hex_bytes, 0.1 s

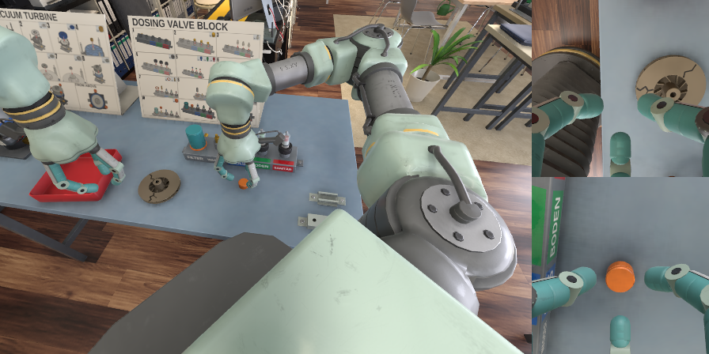R -59 441 348, 0 100 0, -40 0 -92, 45, tips 0 -30 146, 26 15 146, -27 15 146. L -331 352 269, 0 100 0, -39 0 92, 32, tips 0 24 146, 20 -12 146, -21 -12 146. Base. Head -41 52. Camera 487, 0 79 61, 100 0 0

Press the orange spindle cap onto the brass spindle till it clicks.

7FF801844800800800BD58008297F37BC7D67ED8457DA7ED800800800800800800C6E800800800800800800800800800800800800800800
